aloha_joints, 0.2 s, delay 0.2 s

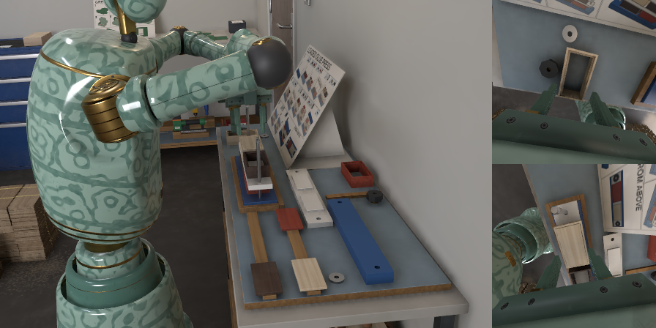R joints 120 10 -93 109 135 -102 41, 406 22 147, 0 0 -100, 100 -2 0, 51. L joints 113 73 -102 138 121 -103 94, 382 287 74, 0 0 -100, -6 -100 -1, 63. Torso joints 199. Base. Camera 279 -1198 572, 8 92 -39, 99 -11 -5
[1.969, 1.271, -1.776, 2.400, 2.104, -1.806, 1.634, 0.57, 2.093, 0.175, -1.626, 1.897, 2.363, -1.786, 0.710, 0.46, 0.199, 0.000, 0.000, 0.000]

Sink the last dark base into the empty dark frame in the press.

[1.974, 1.273, -1.774, 2.403, 2.109, -1.809, 1.636, 0.57, 2.131, 0.442, -1.597, 2.103, 2.432, -1.833, 0.679, 0.54, 0.198, 0.000, 0.000, 0.000]
